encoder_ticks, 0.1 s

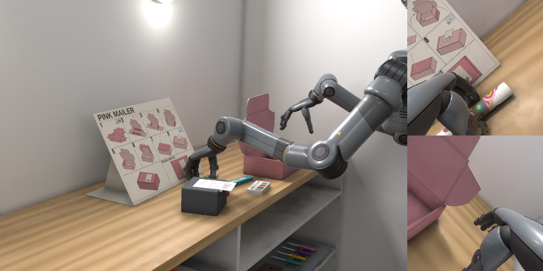R joints 6 28 -9 124 21 -84 17, 539 -251 969, 4 -1 -100, 99 13 4, 96, tips 17 -13 122, 29 106 123, 6 107 125, -18 107 121. L joints 23 32 -20 87 25 -63 21, 661 280 867, 0 0 -100, -100 6 0, 43, tips 17 -17 124, 26 -77 125, 6 -76 124, -15 -77 121. Torso joints 702. Base. Camera -218 1747 1406, 50 -84 -22, -85 -52 2
2118,2371,1944,3462,2286,1092,2246,96,17,-13,122,29,106,123,6,107,125,-18,107,121,2307,2407,1823,3034,2330,1336,2284,43,17,-17,124,26,-77,125,6,-76,124,-15,-77,121,702,0,0,2048

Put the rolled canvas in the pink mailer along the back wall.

2118,2371,1944,3462,2286,1092,2246,96,17,-13,122,29,105,124,6,107,125,-18,107,121,2307,2407,1823,3034,2330,1335,2285,38,17,-22,124,26,-73,125,6,-72,124,-15,-72,121,702,0,0,2048
